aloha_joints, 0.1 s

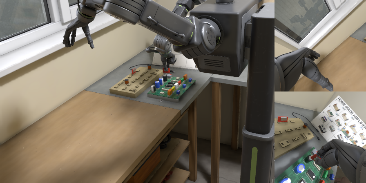R joints 102 41 -139 113 62 -81 157, 446 -291 105, 1 1 -100, 23 -97 -1, 2, tips 12 31 104, 20 46 106, 5 46 105, -9 35 47, -18 36 43. L joints -22 126 33 116 94 -55 52, 502 267 417, 0 0 -100, -100 0 0, 81, tips 13 10 103, 18 -89 104, 3 -90 105, -11 -90 102, -24 -88 86. Torso joints 792. Base. Camera -308 1170 796, 49 -75 -44, -86 -51 -9
[-0.382, 2.205, 0.576, 2.018, 1.647, -0.957, 0.899, 1.00, 0.013, 0.010, 0.103, 0.018, -0.089, 0.104, 0.003, -0.090, 0.105, -0.011, -0.090, 0.102, -0.024, -0.088, 0.086, 1.775, 0.717, -2.431, 1.976, 1.086, -1.411, 2.745, 0.03, 0.012, 0.031, 0.104, 0.020, 0.046, 0.106, 0.005, 0.046, 0.105, -0.009, 0.035, 0.047, -0.018, 0.036, 0.043, 0.792, 0.000, 0.000, 0.000]

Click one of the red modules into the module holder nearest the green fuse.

[-0.387, 2.205, 0.574, 2.020, 1.642, -0.953, 0.903, 1.00, 0.013, 0.010, 0.103, 0.018, -0.089, 0.104, 0.003, -0.090, 0.105, -0.011, -0.090, 0.102, -0.024, -0.088, 0.086, 1.721, 0.726, -2.479, 1.956, 1.162, -1.404, 2.938, 0.00, 0.013, 0.042, 0.101, 0.019, 0.040, 0.104, 0.005, 0.040, 0.103, -0.009, 0.035, 0.047, -0.018, 0.036, 0.042, 0.793, 0.000, 0.000, 0.000]
